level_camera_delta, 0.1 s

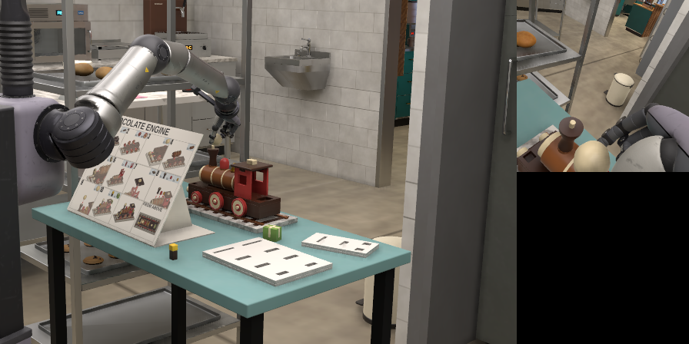R -105 396 2130, -41 88 24, 54 2 84, 17, tips 13 19 104, 13 60 105, 6 38 54, -8 36 48. Base. Camera 615, 1 22 97, 100 -2 0

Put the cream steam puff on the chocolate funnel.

R490492561501509500485t500506499i501494499m500500500r500500500 B500500500
